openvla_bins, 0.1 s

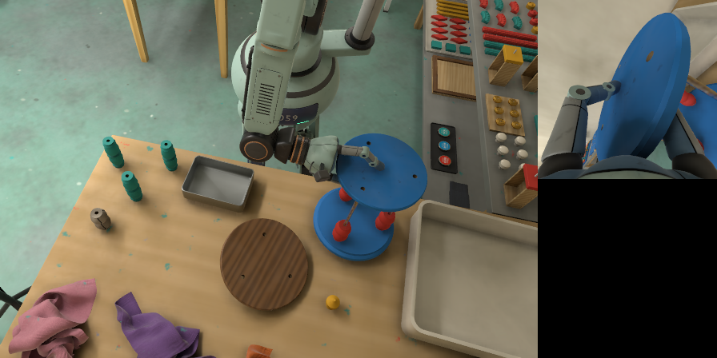R 223 -18 839, 96 26 0, -13 49 86, 3, tips 0 -18 145, 5 3 145, -3 3 146. Base. Camera 962, 6 -52 -85

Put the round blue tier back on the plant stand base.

128 129 129 128 128 128 102 128 128 128 128 128 128 128 128 128 128 128 128
